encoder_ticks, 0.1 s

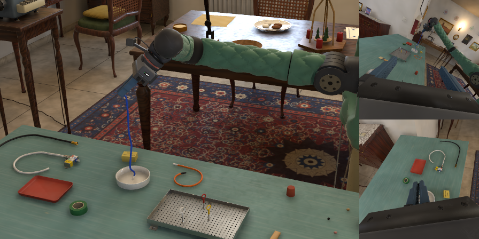R joints -10 96 35 101 54 -97 -112, 661 -836 1126, 31 -65 -70, -91 -42 0, 4. L joints 48 22 -21 118 -79 66 -11, 687 -9 1077, -2 -100 -7, -98 0 21, 110. Torso joints 472. Camera 2022 -171 1789, -84 -30 -45, -32 95 -3
1930,3135,2441,3194,2668,939,773,4,2590,2294,1808,3389,1144,2800,1928,110,472

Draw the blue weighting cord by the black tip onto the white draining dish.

1920,3094,2424,3222,2630,951,790,0,2590,2294,1808,3389,1144,2800,1928,110,472
